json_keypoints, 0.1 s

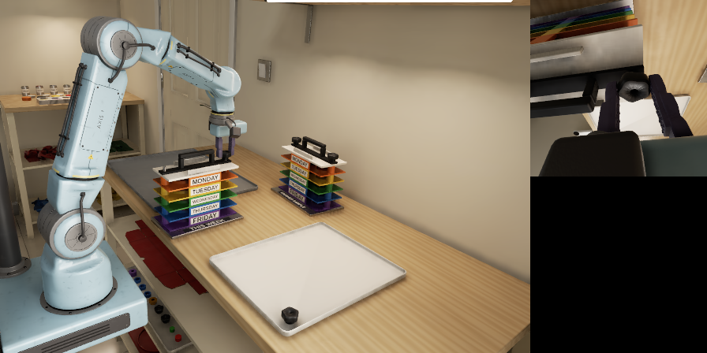R 484 74 191, 0 1 -100, 100 8 0, 31. Base. Camera -85 -870 546, 57 74 -36, 80 -60 6
{"arm": {"points": [484.2, 73.3, 311.3, 458.2, 71.8, 191.5, 509.1, 76.0, 191.2]}, "base": [0.0, 0.0, 0.000]}

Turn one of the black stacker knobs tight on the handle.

{"arm": {"points": [485.6, 79.9, 311.3, 474.6, 83.6, 191.4, 494.5, 76.5, 191.2]}}
